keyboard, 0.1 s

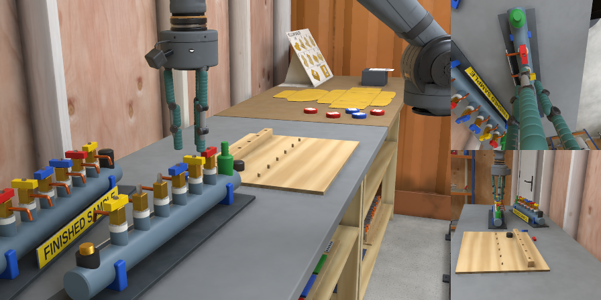R -66 237 925, -1 100 1, 99 1 13, 36. Base. Camera 397, -1 27 96, 100 2 0

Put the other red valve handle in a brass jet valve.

> a1 r5 w17 q4 j1 z26
